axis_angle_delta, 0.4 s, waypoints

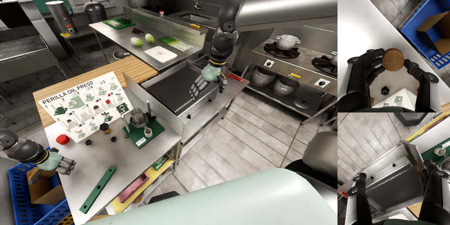R 514 -300 333, 0 0 -100, 0 100 0, 126, tips 0 -75 145, 23 74 147, 0 74 147, -23 74 147. L 431 469 48, -1 0 -100, 36 93 0, 49, tips 0 32 144, 23 -29 146, 0 -35 147, -23 -27 146. Base. Camera 129 -17 724, 61 -15 -78, -24 -97 0

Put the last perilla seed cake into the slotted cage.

right position: 0.0 -0.1 0.0; rotation: 0.60 -0.79 -0.09 0.1
left position: 0.0 0.0 0.7; rotation: 0.01 0.65 -0.76 0.9; gripper: 3.2; thumb: 0.0 -0.6 -0.1; index: 0.0 0.3 -0.1; middle: 0.0 0.8 -0.1; ring: 0.0 0.0 0.0
base: 0.0 0.0 0.0
